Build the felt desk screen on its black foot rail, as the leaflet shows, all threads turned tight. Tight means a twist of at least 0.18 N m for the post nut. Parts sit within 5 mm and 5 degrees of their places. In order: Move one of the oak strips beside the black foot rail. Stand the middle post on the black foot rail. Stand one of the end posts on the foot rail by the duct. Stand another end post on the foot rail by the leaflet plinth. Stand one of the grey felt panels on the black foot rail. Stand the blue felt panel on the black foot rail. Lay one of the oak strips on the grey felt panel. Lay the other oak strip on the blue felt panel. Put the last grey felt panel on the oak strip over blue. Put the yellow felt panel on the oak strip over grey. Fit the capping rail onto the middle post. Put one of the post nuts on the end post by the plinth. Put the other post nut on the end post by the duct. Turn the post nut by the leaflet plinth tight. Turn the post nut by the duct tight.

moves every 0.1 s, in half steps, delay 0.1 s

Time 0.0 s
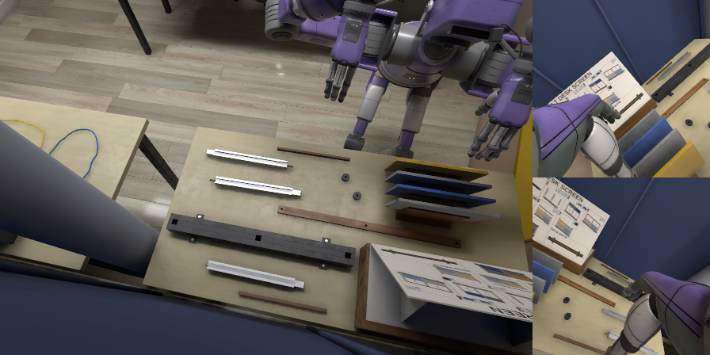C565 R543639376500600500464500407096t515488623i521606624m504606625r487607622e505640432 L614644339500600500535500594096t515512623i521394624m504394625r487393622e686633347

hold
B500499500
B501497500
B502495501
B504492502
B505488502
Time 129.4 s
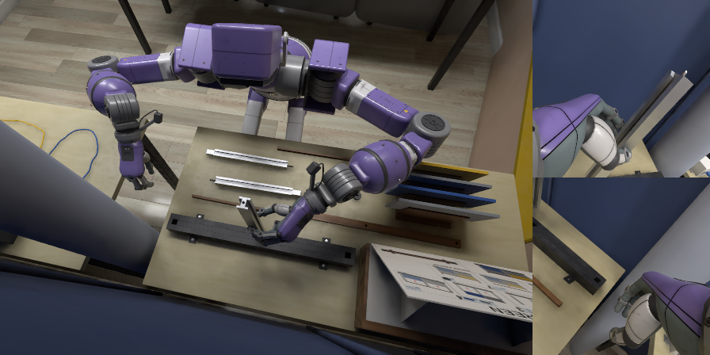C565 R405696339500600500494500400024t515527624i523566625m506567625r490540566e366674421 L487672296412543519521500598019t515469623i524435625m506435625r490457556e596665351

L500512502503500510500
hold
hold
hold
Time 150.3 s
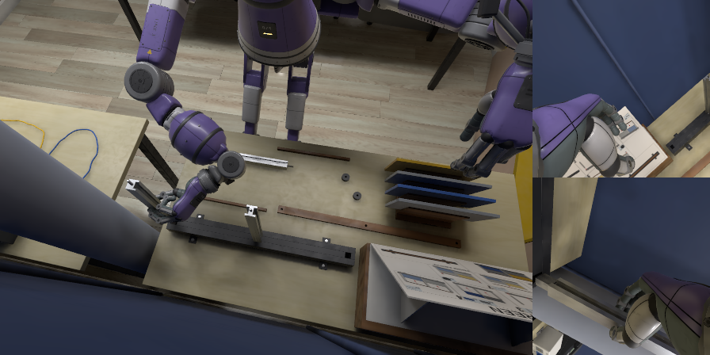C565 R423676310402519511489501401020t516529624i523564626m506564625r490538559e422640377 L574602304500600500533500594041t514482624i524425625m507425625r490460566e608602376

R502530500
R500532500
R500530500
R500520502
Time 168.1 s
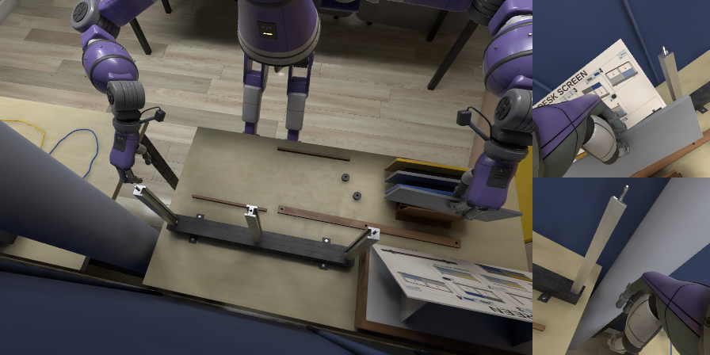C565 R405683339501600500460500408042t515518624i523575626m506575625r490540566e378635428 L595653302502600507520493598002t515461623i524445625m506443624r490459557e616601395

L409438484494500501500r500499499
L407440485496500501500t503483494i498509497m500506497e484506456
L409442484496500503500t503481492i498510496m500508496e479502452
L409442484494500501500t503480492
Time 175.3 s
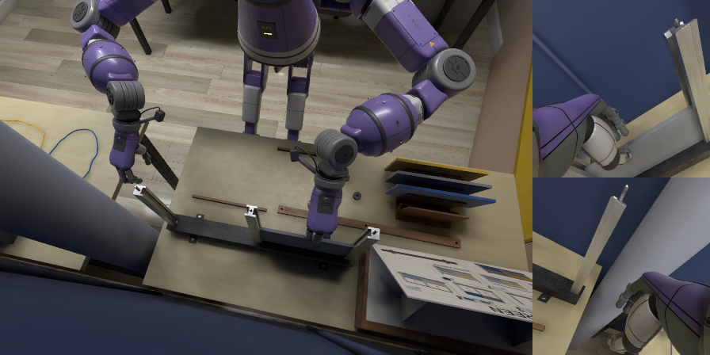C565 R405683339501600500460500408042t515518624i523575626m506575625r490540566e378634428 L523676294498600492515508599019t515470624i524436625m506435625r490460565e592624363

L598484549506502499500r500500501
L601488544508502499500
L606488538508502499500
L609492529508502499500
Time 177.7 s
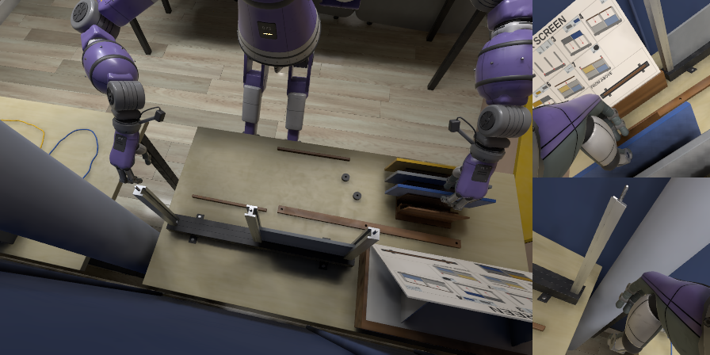C565 R405683339501600500460500408042t515518624i523575626m506575625r490540566e378635428 L613685319502599511520489597020t515470624i524436625m506435625r490460566e618599402

L503524506
L503512504
hold
L498502500
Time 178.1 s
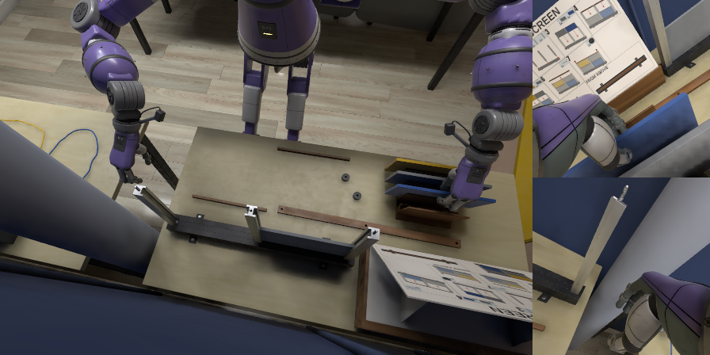C565 R405683339501600500460500408042t515518624i523575626m506575625r490540566e378635428 L613690320502599511520489597020t515470624i524436625m506435625r490460566e618600401

hold
Lt500499500i500503500m501501500
Lt500496500i500505500m501504500
Lm500504501
Li500505500m500504501
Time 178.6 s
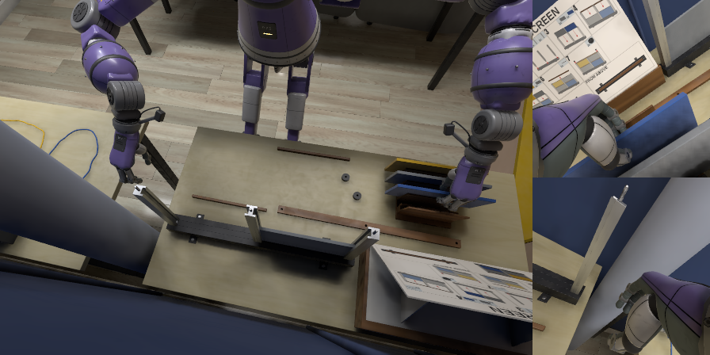C565 R405683339501600500460500408042t515518624i523575626m506575625r490540566e378635428 L613690320502599511520489597017t515469624i524438625m506436625r490460566e618600401

Lt500497500i500505500m500504500
Lt500497501m500505500
Li500502500
Lt500500499m500501500
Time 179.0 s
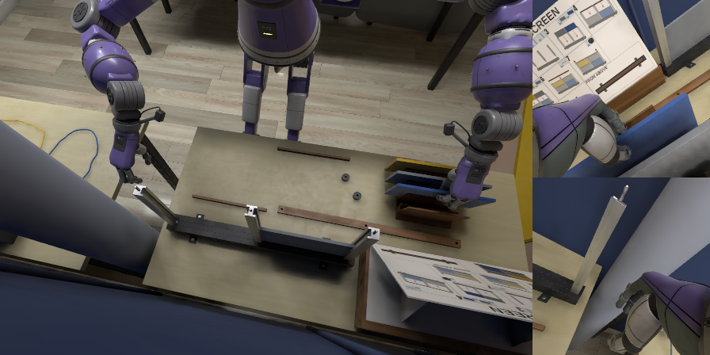C565 R405683339501600500460500408042t515518624i523575626m506575625r490540566e378635428 L613690320502599511520489597008t515466624i524443626m506442625r490460566e618600401

Lt501488495i499507497m500505497r500500498
Lt502478490i497512495m499509494r500500497
L500496498m499509495
L499482496t503477490i497512495m499510495r500500497
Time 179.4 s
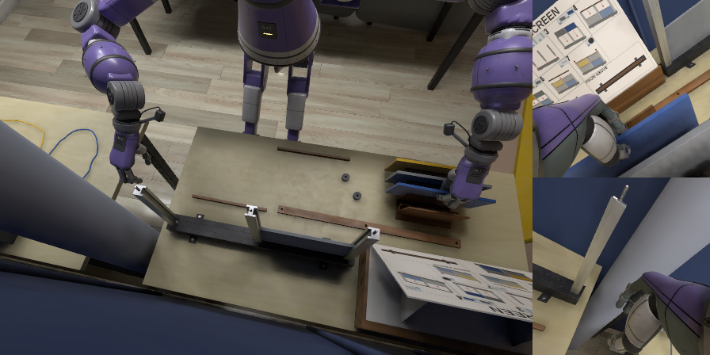C565 R405683339501600500460500408042t515518624i523575626m506575625r490540566e378635428 L613690320502599511520489597003t515463623i524445625m506444624r490460565e618600401

L499462492t504476489i498514494m499511494r500500497
L498440488t504475489i498514494
L496424484r500500497
L489416481t503477490m500511495
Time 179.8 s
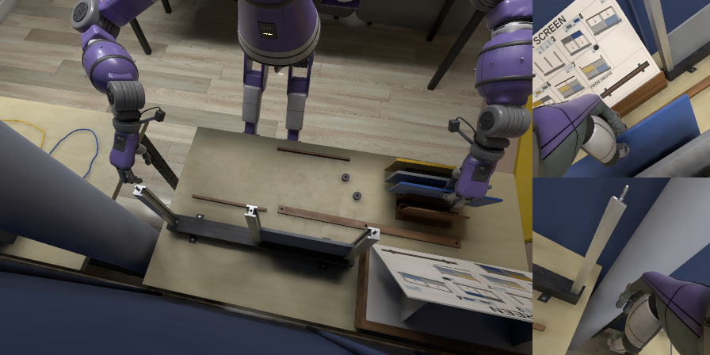C565 R405683339501600500460500408042t515518624i523575626m506575625r490540566e378635428 L613683318503599510520489597001t515462623i524446625m505445624r490460561e618599403

L479416481t503479491i497512495m500510496r500499497
L455420484498500502500t503480492m500509496r500499497
L431428485496500503500t503481493i497511496m500508496
L413436488496500501500t502483493i497510496r500499498
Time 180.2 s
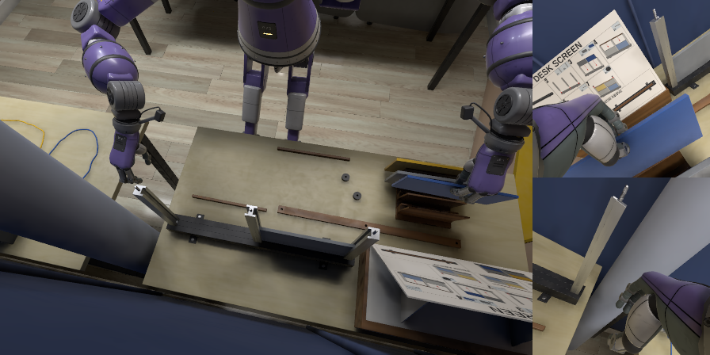C565 R405683339501600500460500408042t515518624i523575626m506575625r490540566e378635428 L608665315502599510520490598001t515462623i524446625m505445624r490459558e619596405

L406444489t502484494m500507496
L402452489498502500500t502485494i498509496m500506497r500498499
L398454490496502503500t502486495
L396456490496500503500i499508497m500505498
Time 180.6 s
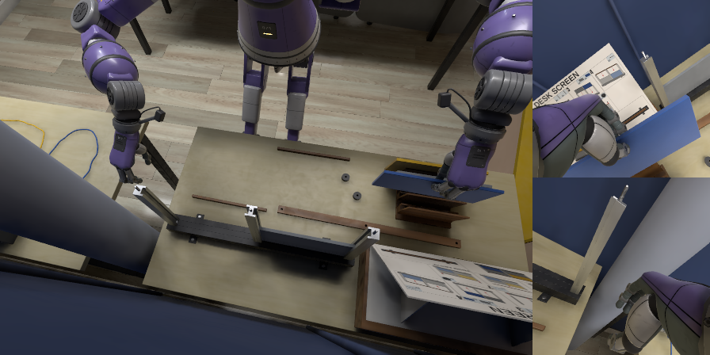C565 R405683339500600500460500408042t515518624i523575626m506575625r490540566e378635428 L588653312502600508520492598002t515463623i523446625m506445624r490458556e618597402

L396456490t502486495
L396460492498500500500
L396462492496502503500e477524437
L394462493496502503500e468520428
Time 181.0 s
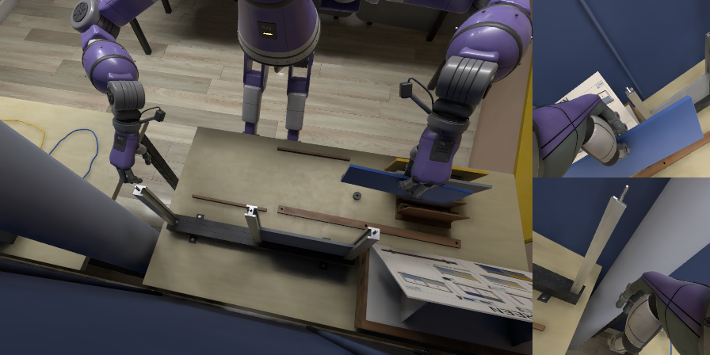C565 R405683339500600500460500408042t515518624i523575626m506575625r490540566e378635428 L566644310501600505520494598003t515463623i524446625m506444625r490457556e615602392

L396460492496500501500t502487495
L394464495496500501500
L392464493
L392466493496500503500t502486495
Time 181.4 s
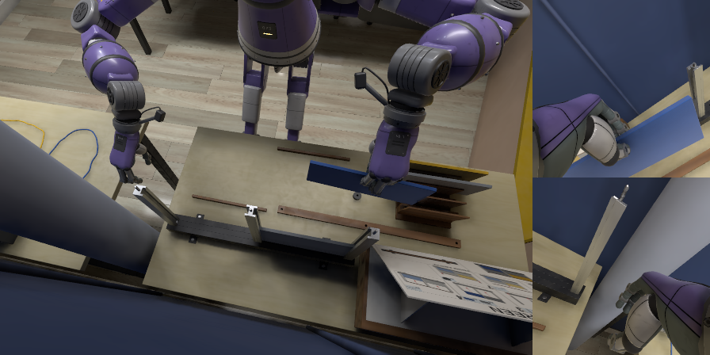C565 R405683339500600500460500408042t515518624i523575626m506575625r490540566e378635428 L544636309501600502520498598003t515463623i524446625m506444625r490457556e607607376

L392466493
L396468494496500501500
L392470495496502501500e416490431
L392470495496500501500e413484437
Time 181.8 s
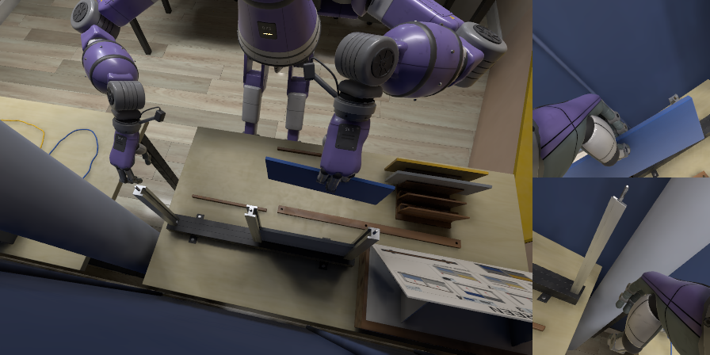C565 R405683339500600500460500408042t515518624i523575626m506575625r490540566e378635428 L522629307500600500520500598003t515463623i524446625m506444625r490457556e592608358

L392470495496500501500e407482444
L392474495496500501500e404484451
L392474495496500503500e403480459
L392476495496500503500
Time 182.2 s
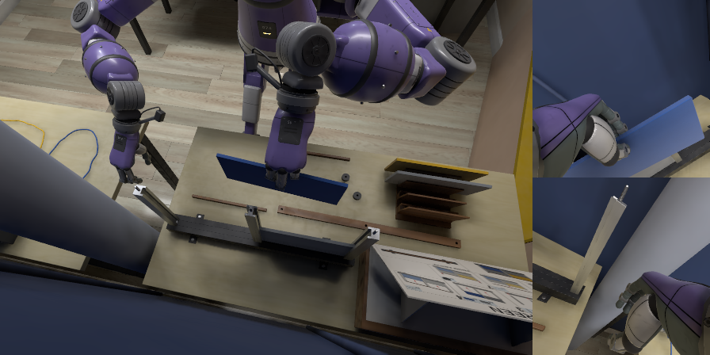C565 R405683339500600500460500408042t515518624i523575626m506575625r490540566e378634428 L498622306499600497520503598003t515463623i524446625m506444625r490457556e572605346

L392474495494500501500
L390478495
L390480495496500501500
L396486496494500503500t503485495m499506497
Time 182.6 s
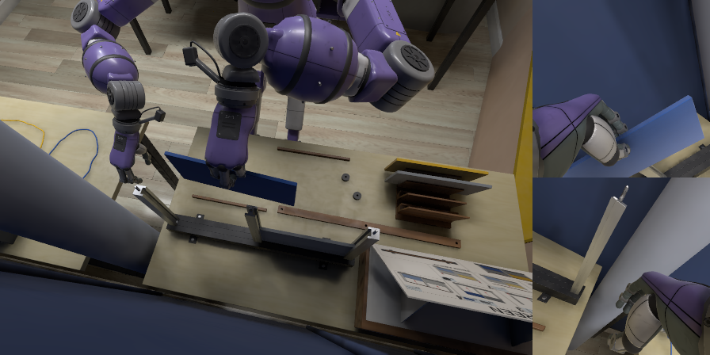C565 R405683339500600500460500408042t515518624i523575626m506575625r490540566e378635428 L476617305499600495520505598003t515463623i524446625m506444625r490457556e550600340

L407494497494500503500e420482503
L431508498494500503500
L453516498
L480514499496500501500
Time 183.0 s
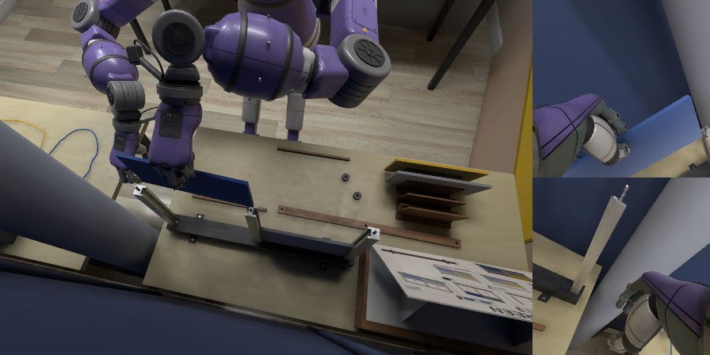C565 R405683339500600500460500408042t515518624i523575626m506575625r490540566e378635428 L456616304498600492520509598003t515463623i524446625m506444625r490457556e533597341

hold
Lt503486495
hold
Lt503487495m500505497r500504502
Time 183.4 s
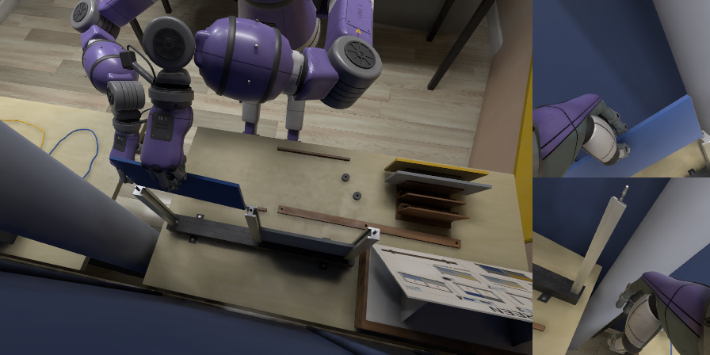C565 R405683339501600500460500408042t515518624i523575626m506575625r490540566e378635428 L453618304498599490520510597003t515463623i524446625m506444625r490457556e530598341

hold
Lm500505498
Lr500502501
Lr500502501
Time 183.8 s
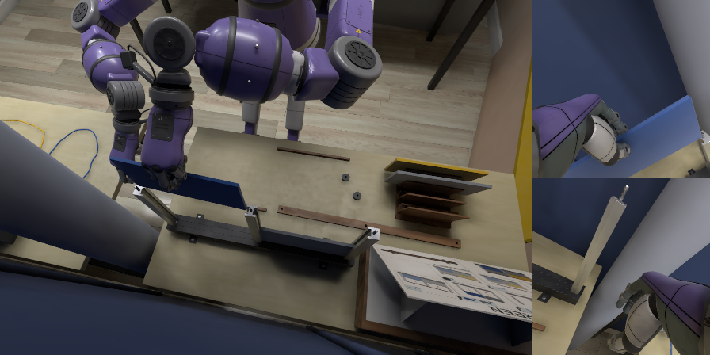C565 R405683339501600500460500408042t515518624i523575626m506575625r490540566e378635428 L453618304498599490520510597003t515463623i524446625m506444624r490460558e531598341

hold
hold
hold
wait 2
L502508498502494500500
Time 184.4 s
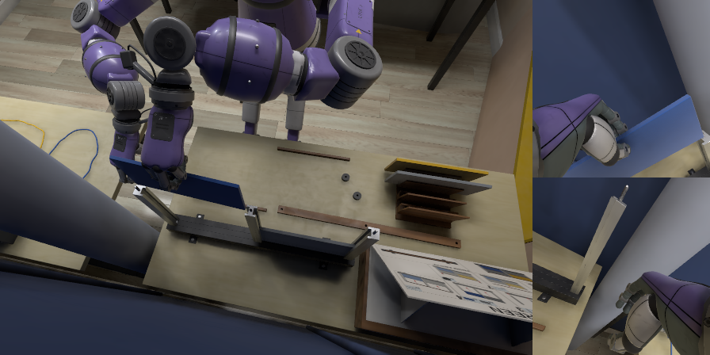C565 R405683339501600500460500408042t515518624i523575626m506575625r490540566e378635428 L453618304498599490520510597003t515463623i524446625m506444625r490462559e531598341

L502518498502490500500
L500524498500492500500
L500524500500496500500
L500524500
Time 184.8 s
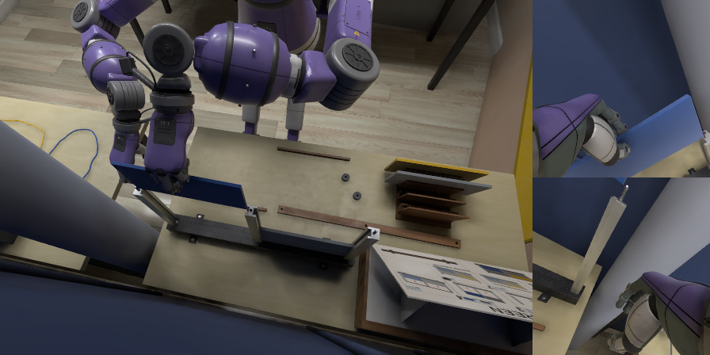C565 R405683339501600500460500408042t515518624i523575626m506575625r490540566e378635428 L454621303498600491515510598003t515463623i524446625m506444625r490462559e530599341

L502524500
L500524500
L500520500
L500510500
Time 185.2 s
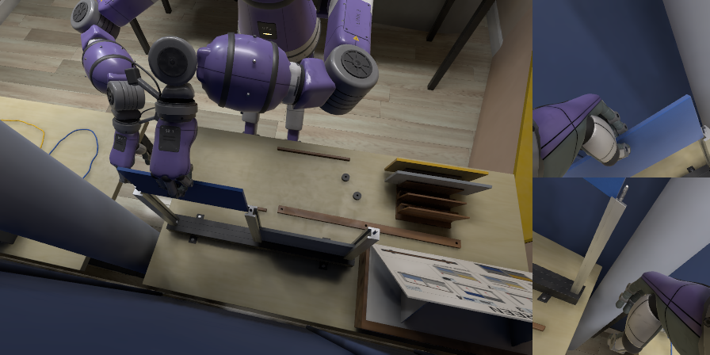C565 R405683339501600500460500408042t515518624i523575626m506575625r490540566e378635428 L454626303498600491515509598003t515463623i524446625m506444625r490462559e530602341

hold
hold
L500526500
L500554500
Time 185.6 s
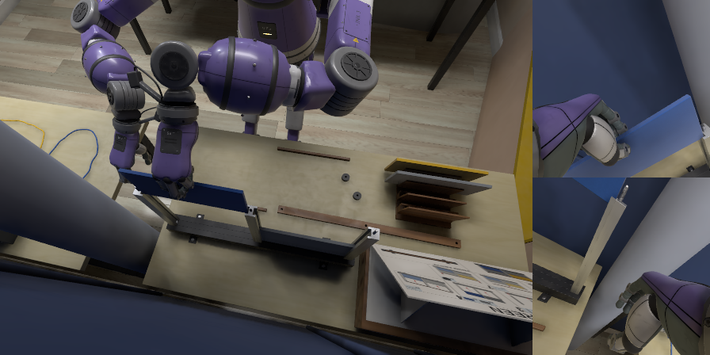C565 R405683339501600500460500408042t515518624i523575626m506575625r490540566e378635428 L454628303498600491515509598003t515463623i524446625m506444625r490462559e531603341

L500580500e510538503
L500588500e510540503
L500596502e509548505
L500602502e507554507
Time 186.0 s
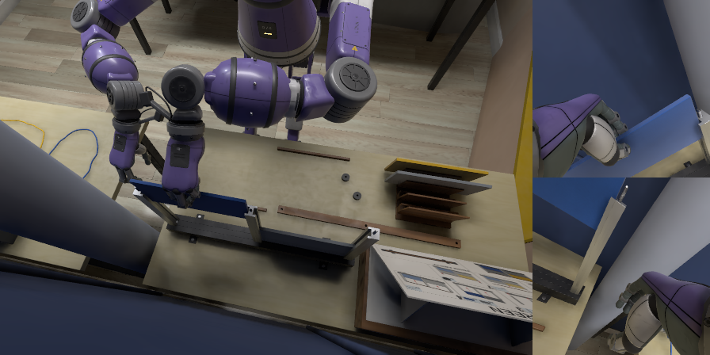C565 R405683339501600500460500408042t515518624i523575626m506575625r490540566e378634428 L454642303498600491515510598003t515463623i524446625m506444625r490462559e532610341

L500594500e505548509
L502598500e504550512
L500598500e500548512
L500598500e498546514
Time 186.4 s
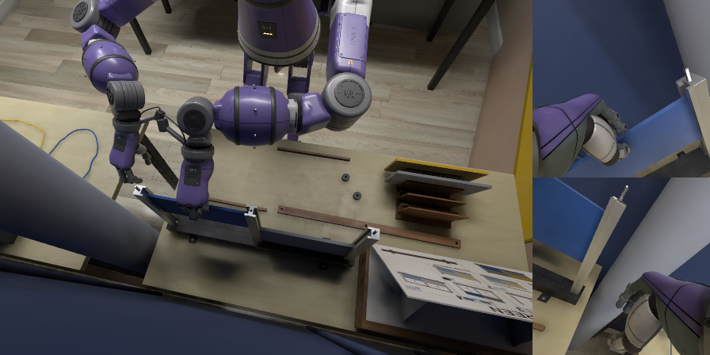C565 R405683339501600500460500408042t515518624i523575626m506575625r490540566e378634428 L454663303499600491515509598003t515463623i524446625m506444625r490462559e533621343

L500590500e496542515
L500580502498500500500e496538515
L500562502
L500538500
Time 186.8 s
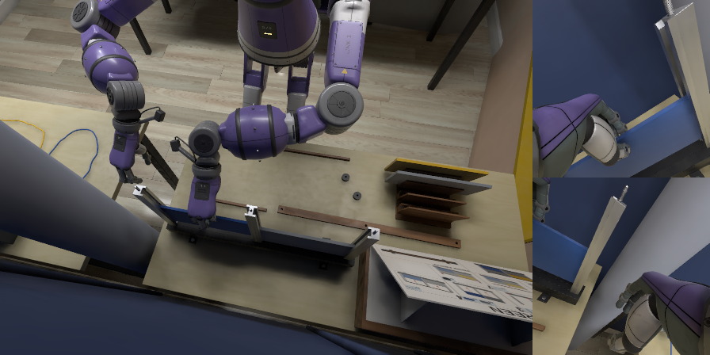C565 R405683339501600500460500408042t515518624i523575626m506575625r490540566e378634428 L454683303499600491515510598003t515463623i524446625m506444625r490462559e533630346

L500520500
hold
hold
Lt502490497i499506498m500504499
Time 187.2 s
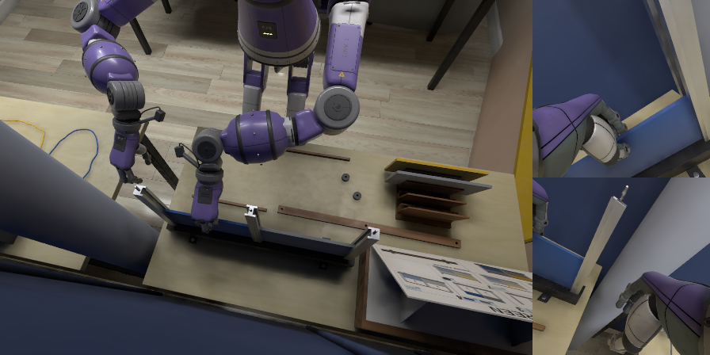C565 R405683339501600500460500408042t515518624i523575626m506575625r490540566e378634428 L454688303499599490515510598003t515463623i524446625m506444625r490462559e532633347

L500498500t501497499i500502499m500501499
Lt500501500i500499500m500499500
Lt500501500
L500498500t500501500i499498500m500498500
L500494500t500502500i500498500m500498500
L500474500t500505500i500493500m500494500r500500501
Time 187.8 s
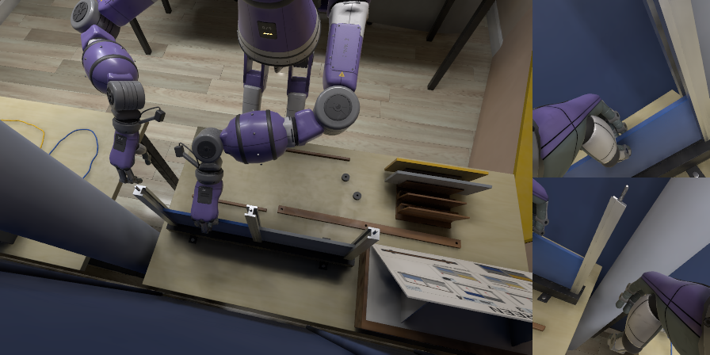C565 R405683339501600500460500408042t515518624i523575626m506575625r490540566e378635428 L454688303499599490515510598008t515466624i524443625m506442625r490462559e532633347

L502454502t500506500i500493500m500494500r500499504
L509448507t500504500
L523456517r500499504
L545476536502502500500r500498504e552490493
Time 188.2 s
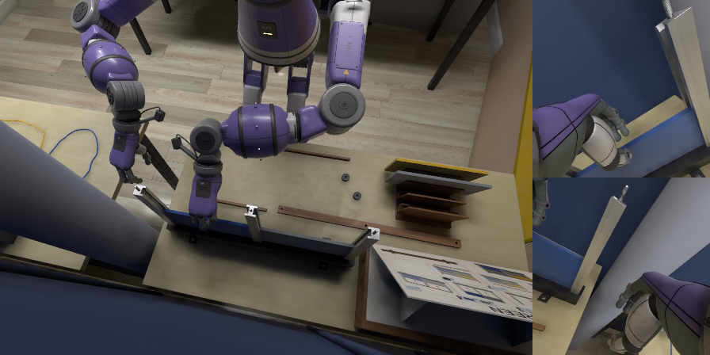C565 R405683339501600500460500408042t515518624i523575626m506575625r490540566e378634428 L455679305498599490515510598019t515471624i524436625m506436625r490462562e534630346

L564492552t500500501e572498498
L578508564502502502500e584508506
L582520569504502501500e587514514
L585526571504502499500r500500501e586516520
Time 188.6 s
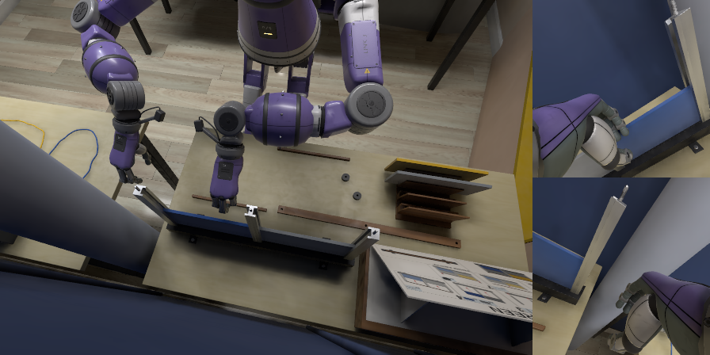C565 R405683339501600500460500408042t515518624i523575626m506575625r490540566e378634428 L469678316497600491516510598020t515471625i524436625m506436625r490460565e548630346

L582530569e582516525
L584540569504502499500e583518533
L582544565e580516537
L579552562504502499500e577516542
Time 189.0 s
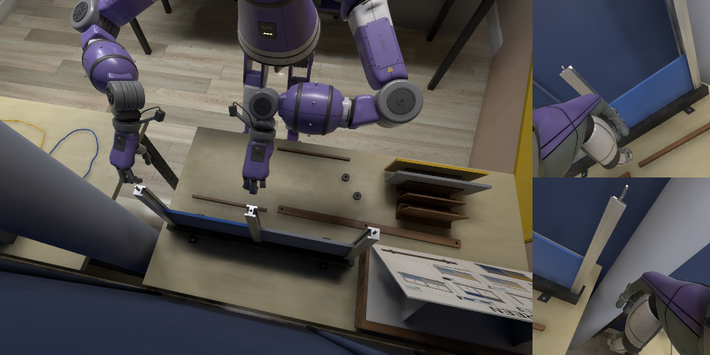C565 R405683339501600500460500408042t515518624i523575626m506575625r490540566e378634428 L487685330497600493517508598020t515471625i524436625m506436625r490460566e566633351

L574558556e571514545
L574564552502502500500e569512549
L574566552502502500500e568508551
L576564556504502499500e566502553
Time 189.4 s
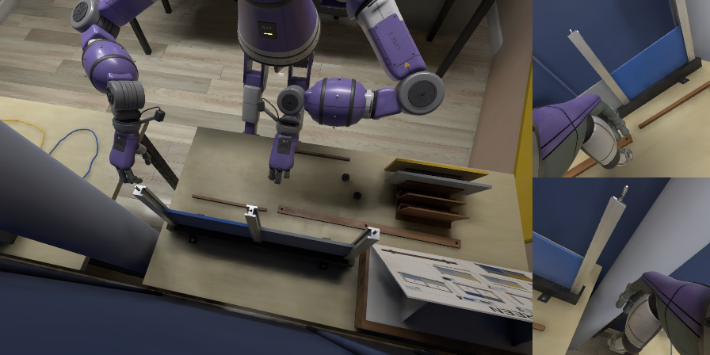C565 R405683339501600500460500408042t515518624i523575626m506575625r490540566e378634428 L503697342497600494519507598020t515471625i524436625m506436625r490460566e581636360

L575554560e562496554
L576538568504500499500e560488556
L575526574504500499500e561482558
L571516575504500499500e556478555
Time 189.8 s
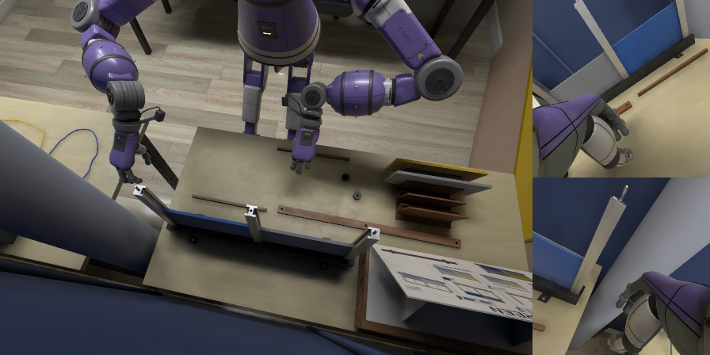C565 R405683339501600500460500408042t515518624i523575626m506575625r490540566e378634428 L519707356497600496519504598020t515471625i524436625m506436625r490460566e595636372

L562510570504500497500e545478546
L546514552505500495500
L527520533505500495500
L512516514
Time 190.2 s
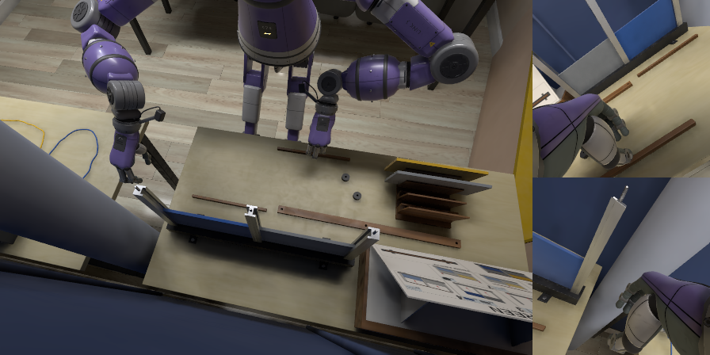C565 R405683339501600500460500408042t515518624i523575626m506575625r490540566e378634428 L530710369499600499520501598020t515471625i524436625m506436625r490460566e604632382

L505506505502500498500
hold
hold
L498520498
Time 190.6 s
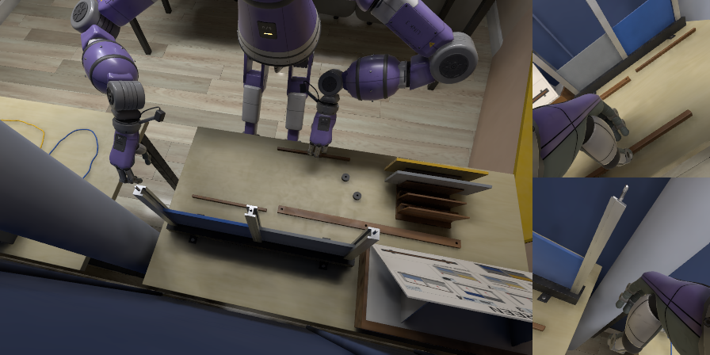C565 R405683339501600500460500408042t515518624i523575626m506575625r490540566e378634428 L532712371500600501520499598020t515471625i524436625m506436625r490460566e605632383

L498540498498500500500
L500546500
L500538502
L500520500
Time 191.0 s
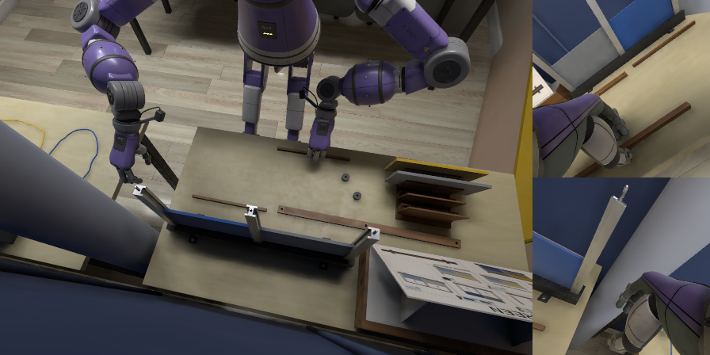C565 R405683339501600500460500408042t515518624i523575626m506575625r490540566e378635428 L531719370500600500520500598020t515471625i524436625m506436625r490460566e603635383

hold
hold
Lt500497500i500503500m500502500
Lt500494500i500505500m500505500
Li500505500
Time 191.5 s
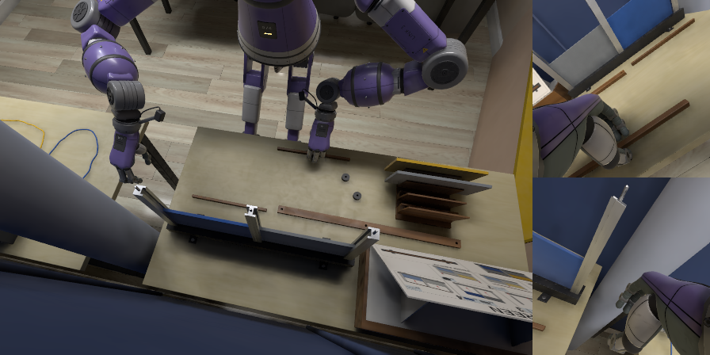C565 R405683339501600500460500408042t515518624i523575626m506575625r490540566e378635428 L531720370500600500520500598019t515471625i524436625m506436625r490460566e602636383

Lt500493500i500505500m500505500
L502506498t501496499i500501500m500501500
Lt501487496i499505498m500504498r500500499
L502504498t503477492i498510497m499509496r500500497
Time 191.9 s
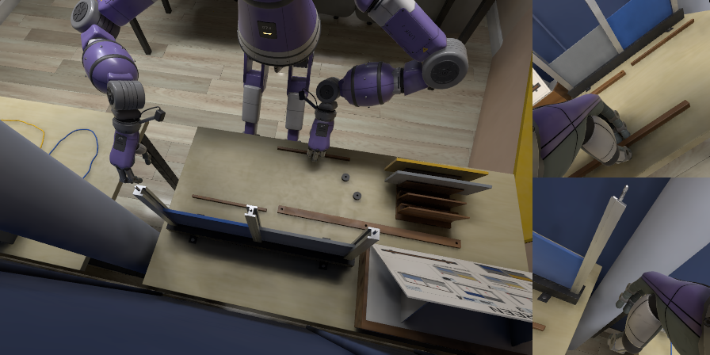C565 R405683339501600500460500408042t515518624i523575626m506575625r490540566e378635428 L531720371500600500520500598012t514469626i524442626m506442625r490460566e602636383

L502488498t503473490i498512496m499511495
L499468494t503472488i497514495m499513494r500500497
L497456480t503475489m499512494r500500497
L494452460500502502500t503478491i497512495m499511495r500500497e508466485
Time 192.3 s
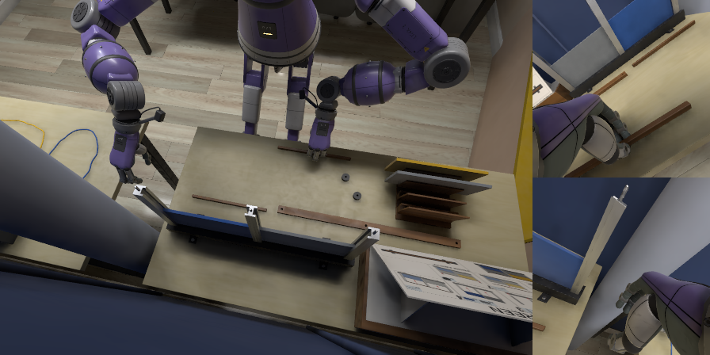C565 R405683339501600500460500408042t515518624i523575626m506575625r490540566e378635428 L531717370500600500520500598003t515462624i524444625m506443624r490460563e603635383

L491452433t503481492i498509496m500508496r500500497
L486452413t502484494i499508497m500507497r500500497
L483448407t502486495i499507497m500506498
L483440409500500498500t501488496r500499497
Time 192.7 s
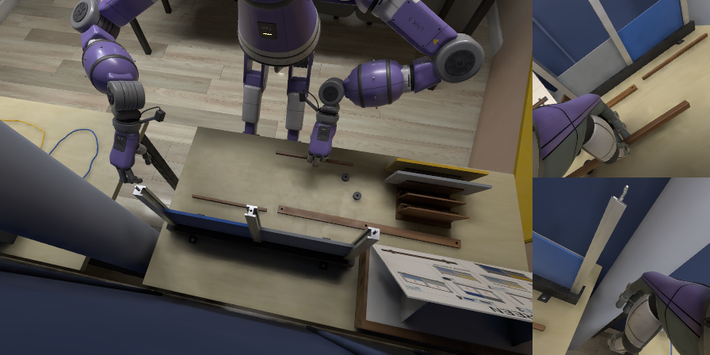C565 R405683339501600500460500408042t515518624i523575626m506575625r490540566e378635428 L529707357499600500521500598004t515462624i523444625m506443624r490460560e604628379

L486428417t501489496m500506497
L486420427498500498500t501490497i499506498e494462475
L487412433t501490497m500505498r500499499e492460475
L485408435498498498500e492462475
